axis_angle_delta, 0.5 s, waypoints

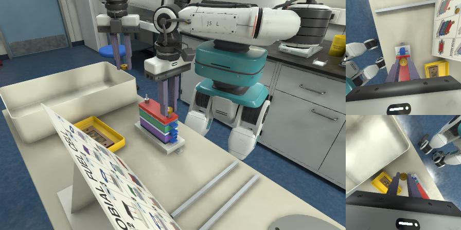R 411 -253 209, 0 0 -100, -54 84 0, 26. L 471 -19 140, 0 0 -100, 97 -24 0, 25. Base. Camera 930 305 499, -69 -46 -56, -56 83 1

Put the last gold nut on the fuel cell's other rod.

right position: 0.0 0.0 0.0; gripper: 1.3
left position: 0.0 0.0 0.0; rotation: 0.00 0.00 -1.00 63.0; gripper: 0.0
base: 0.0 0.0 0.0
